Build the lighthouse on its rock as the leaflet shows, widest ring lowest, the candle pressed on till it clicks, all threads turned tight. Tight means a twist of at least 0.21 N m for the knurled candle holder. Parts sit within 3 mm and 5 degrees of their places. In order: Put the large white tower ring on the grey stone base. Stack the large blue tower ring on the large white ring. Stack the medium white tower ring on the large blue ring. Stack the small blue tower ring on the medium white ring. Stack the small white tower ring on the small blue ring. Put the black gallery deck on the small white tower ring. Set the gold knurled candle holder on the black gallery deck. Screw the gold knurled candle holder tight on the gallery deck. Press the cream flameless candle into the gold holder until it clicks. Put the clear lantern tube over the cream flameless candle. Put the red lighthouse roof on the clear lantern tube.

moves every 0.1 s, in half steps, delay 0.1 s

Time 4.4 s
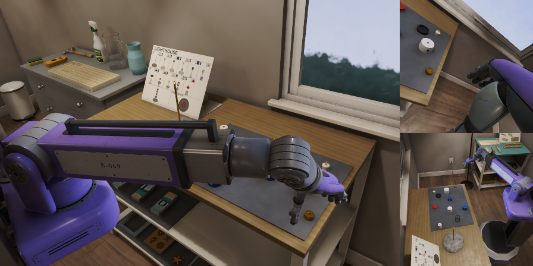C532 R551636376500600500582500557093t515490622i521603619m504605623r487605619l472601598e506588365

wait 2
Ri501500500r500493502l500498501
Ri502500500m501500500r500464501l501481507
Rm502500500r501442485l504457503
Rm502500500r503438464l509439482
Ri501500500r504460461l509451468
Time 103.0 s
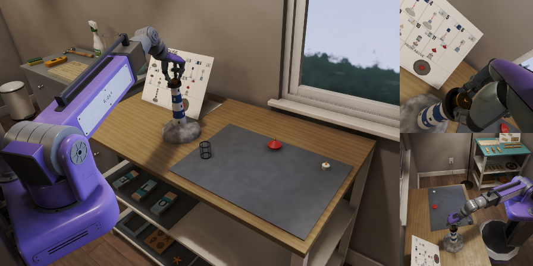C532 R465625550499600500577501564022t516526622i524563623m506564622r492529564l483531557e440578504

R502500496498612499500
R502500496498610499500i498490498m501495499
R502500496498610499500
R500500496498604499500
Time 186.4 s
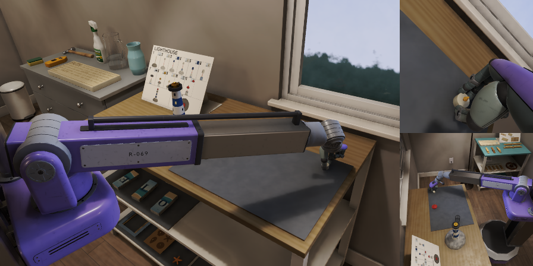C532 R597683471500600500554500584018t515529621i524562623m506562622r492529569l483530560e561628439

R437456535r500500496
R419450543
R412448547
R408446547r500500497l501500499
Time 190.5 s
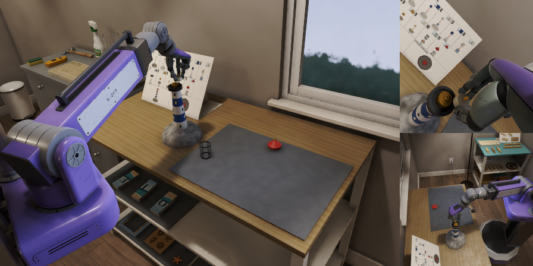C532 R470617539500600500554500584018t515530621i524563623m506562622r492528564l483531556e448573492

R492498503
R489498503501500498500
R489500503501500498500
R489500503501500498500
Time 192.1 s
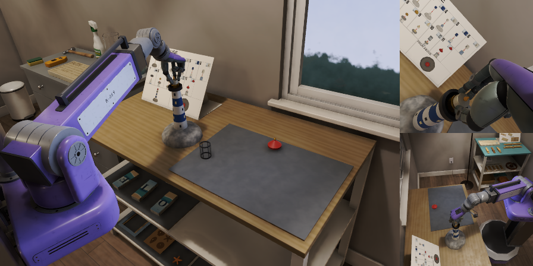C532 R466622542504600501554497584018t515530621i524563623m506563622r492528564l483531556e443577493

R501506498
R501498498
hold
hold
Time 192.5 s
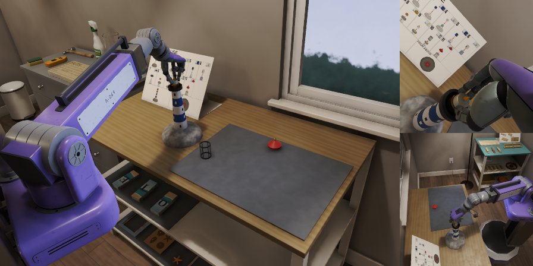C532 R466622542504600501554497584018t515530621i524563623m506562622r492528564l483531556e443577493

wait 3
Ri498490498
Rt502522492i498487497m500490496
R502502496t502523491i498486496
R502504496
R499506497m500490496
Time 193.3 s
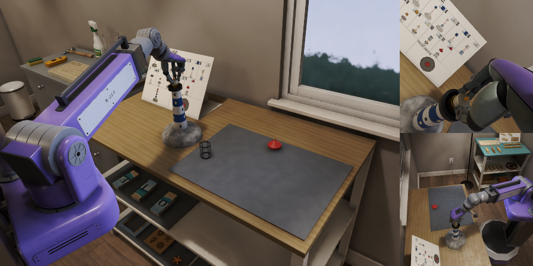C532 R466622542504600501554497584018t515530621i523563623m506562622r492528564l483531556e443577493

R499508497
R501512498
R501514498
R501516498
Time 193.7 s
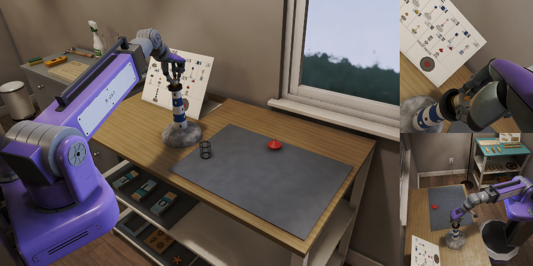C532 R466622542504600502554496584017t515530621i524563623m506562622r492528564l483531556e443578493

R501516498
R501518498
R503500499500500500500
hold
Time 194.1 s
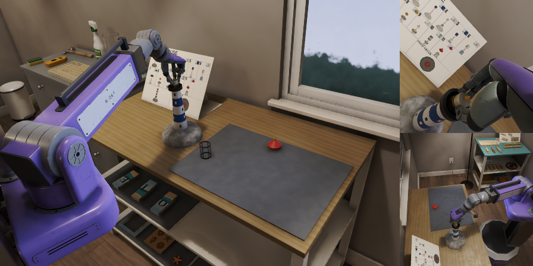C532 R466622542504600502554496584017t515530621i524563623m506563622r492528564l483531556e443578493

R501502498
Rt503523491i498488497m499489495
hold
hold
R501500498499500502500
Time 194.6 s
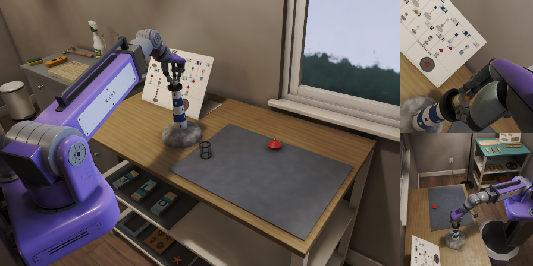C532 R466622542504600502554496584017t515530621i524563623m506562622r492528564l483531556e442578493

R502498496
R502496496
R501494498
hold
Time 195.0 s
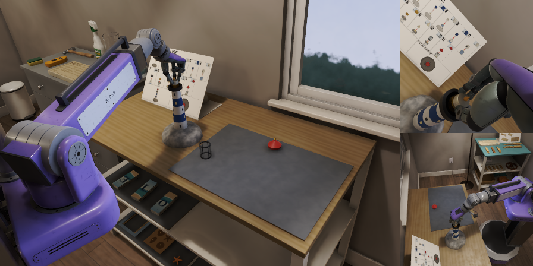C532 R466622542503600501554497584018t515530621i524563623m506562622r492528564l483531556e443577493

R499494497
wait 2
R502496496t501512496i499494499m500495498
R502498496t500501500i500501500m500501500r500500499
Rt500499500r500500499
R499498497i500501500r499500500
Rt500499500m500501500r499500500
Ri500501500r499500500
Rt500499500i500502500m500502500r501500500
Rt500496500i499507500m500505500r500500502l500500502
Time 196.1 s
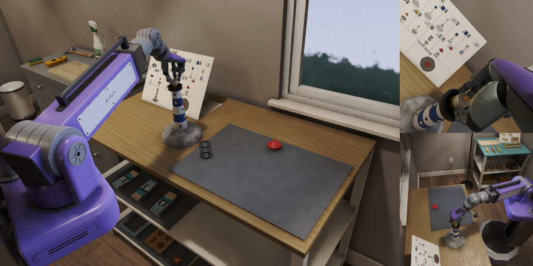C532 R466622542504600501554497584023t515528622i524565623m506565623r492528565l483531556e443577493

R502496496t500492500i500510500m500508500r500501506l500500505
R507490495t500490500i500512499m500511500l499501510
R514488490t500489500i500510499m500512500r499502509l499501507
R533496479500494500500t500490500i500509499m501511500
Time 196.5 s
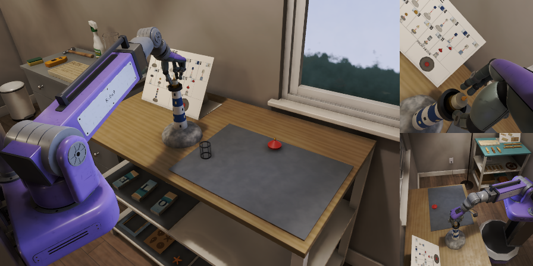C532 R467621541504600501554497584041t515519622i524576624m506575623r492529571l483531563e443576493

R553508467500488500500r499502505l500501502
R564526455500482500500t500497500r500501503l500501506
R566544447499476502500m500501500r500501502
R563558440499474502500
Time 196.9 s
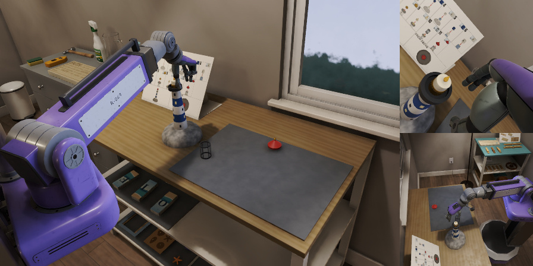C532 R478625534503600501545497589057t515512622i524583623m507583623r491531577l482532568e453578487

R555564438499474502500
R544568437499474502500
R537570438500474500500
R531574437500474500500
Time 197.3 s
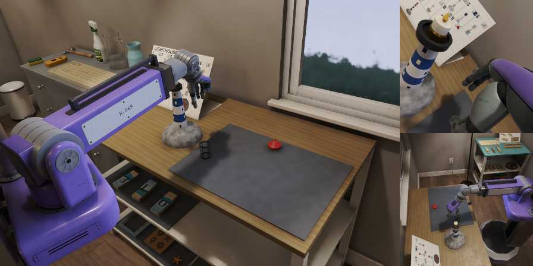C532 R489639521501600501526498596057t515512622i524583623m506583623r491531578l482532570e467589475

R528576438499472502500
R526574441497472501500
R523570447497474501500
R520562454497476501500
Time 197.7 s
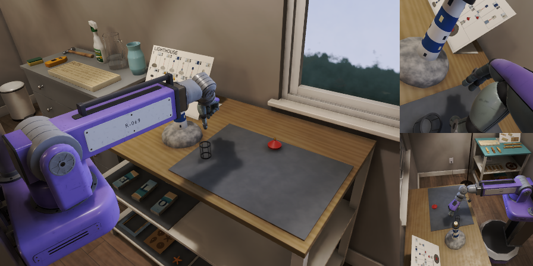C532 R495657508500600501504499600057t515512622i524583623m506583623r491531578l482532570e478605463

R514552464497480501500
R508538477500486500500
R503528486500490500500
R501514494
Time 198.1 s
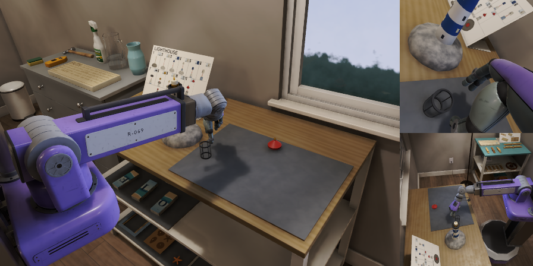C532 R497667503500600501492499600057t515512622i524583623m506583623r491531578l482532570e483613459

hold
hold
hold
R486514497t500502500i500498500m500498500
R473530495t501506500i500496500m500497500r500500499l501500500
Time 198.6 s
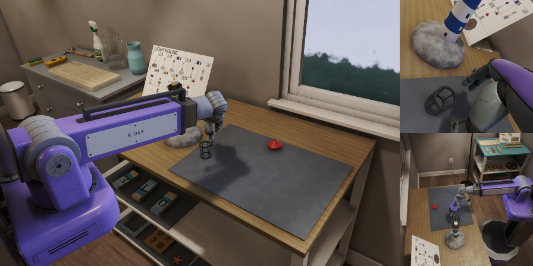C532 R497667502500600500492500600057t515512622i524583623m506583623r491531578l482532570e483613460

R471544496t501500500i500498500m500499500l500500501
R477552497t500502500i500498500m500498500
R486544497t500499500i500501500m500499500
R495528497m500499500
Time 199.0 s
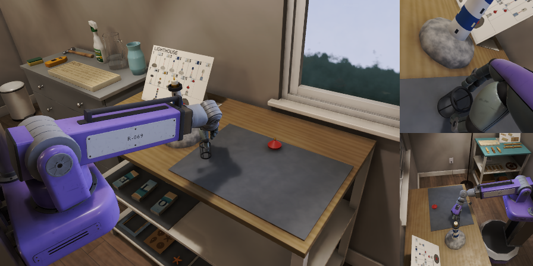C532 R491678502500600500492500600051t515514622i524580623m506581623r491531578l482532570e478622459

R498512499
Rm500501500
hold
hold
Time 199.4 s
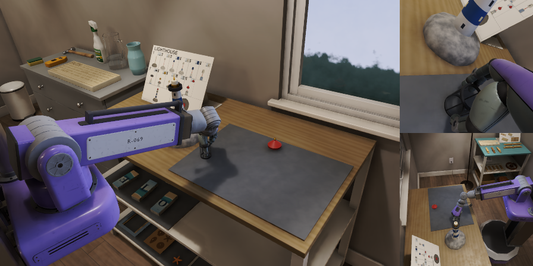C532 R491680502500600500492500600052t515514622i524581623m506581623r491531578l482532570e478623459

Rt500503500i500496500m500496500
Rt500504500i500495500m500495500
R501500498i500495500m500495500
Ri500495500m500495500
Ri500495500m500495500
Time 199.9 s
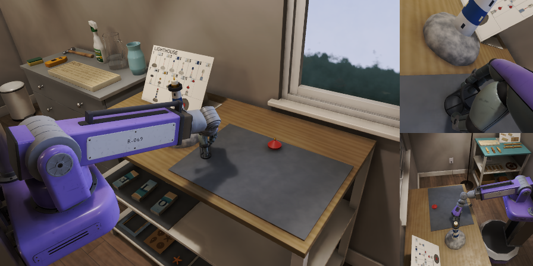C532 R491680502500600500492500600044t515517622i524576623m506576623r491531578l482532570e478623459

Rt500502500i500495500m500495500
Rt500498500i500495500m500499500
Ri500497500m500501500
Rt500506499m500497499l501500500
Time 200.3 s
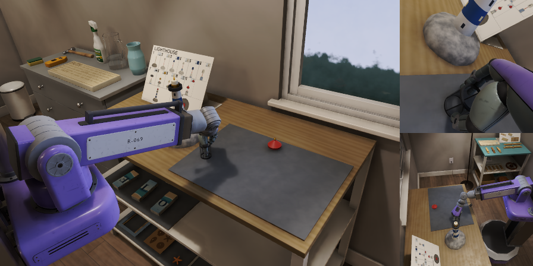C532 R491680502500600500492500600041t515516622i524572623m506573623r491531578l482532570e478624459

Rt501514497i499497499m500494498r500499496l501500497
Rt501511499i499498500m500495499l502499496
Rt501508499r500499496
Rt501508499i500496499r500499496l502500496
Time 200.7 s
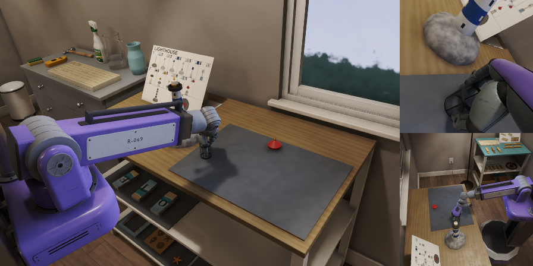C532 R491680502500600500492500600039t515519622i523572623m506573623r492531575l483531566e478624459

Rt501510498i500494499m500494499r500499496l502500496
Rr500499496
Rt500512498i499493499m500493498r500499496l501499496
Rt500513498r500499496l500499496
R500488500m500492498r500499496
R499472506t501514497r500499496l500500498
